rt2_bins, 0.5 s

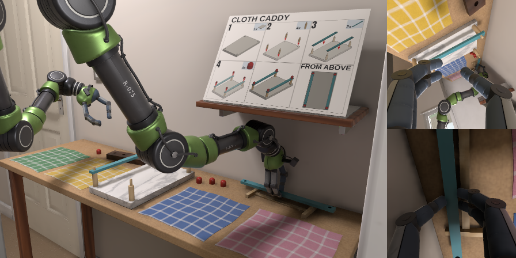R 676 -424 31, 10 -15 -98, -99 10 -12, 14, tips 0 -16 144, 12 16 146, -12 16 146. L 514 253 216, 9 -66 -74, 83 -36 42, 29, tips 0 24 145, 12 -23 147, -12 -23 147. Base. Camera -332 -792 501, 79 56 -24, 58 -81 1

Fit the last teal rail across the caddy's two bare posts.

0 104 131 134 128 128 128 255 128 128 128 128 128 128 128 128 128 128 128 128 128 128 128 194 128 128 128 128 128 128 128 128 128 128 128 128
